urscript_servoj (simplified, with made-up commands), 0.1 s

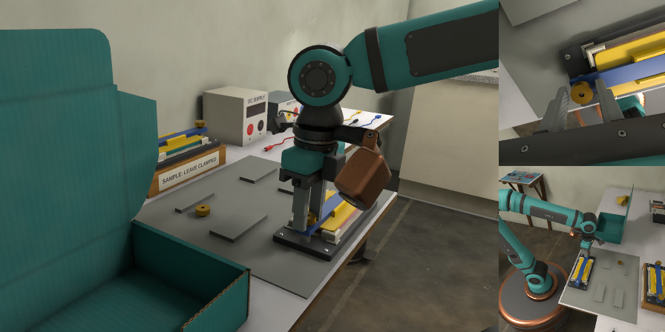R joints 6 -22 130 0 72 -160, 414 -33 858, 1 0 -100, -44 -90 -1, 36. Camera 386 539 1160, 20 -91 -36, -97 -23 3
servoj([0.0971, -0.3876, 2.2718, 0.0047, 1.2514, -2.7851])
rq_move(170)

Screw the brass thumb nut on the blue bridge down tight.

servoj([0.0965, -0.3857, 2.2706, 0.0037, 1.2537, -2.8778])
